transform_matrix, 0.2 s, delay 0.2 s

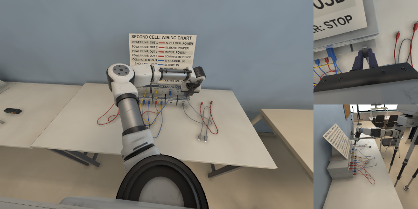R 798 -152 133, 37 0 -93, 1 -100 0, 16. Base. Head 5 49. Camera 248 7 633, 66 6 -75, 9 -100 0
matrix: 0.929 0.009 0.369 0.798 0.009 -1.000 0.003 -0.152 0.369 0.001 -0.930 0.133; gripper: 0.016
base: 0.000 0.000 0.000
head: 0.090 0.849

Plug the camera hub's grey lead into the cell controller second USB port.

matrix: 0.930 0.001 0.368 0.805 0.001 -1.000 0.000 -0.152 0.368 0.001 -0.930 0.128; gripper: 0.000
head: 0.088 0.849
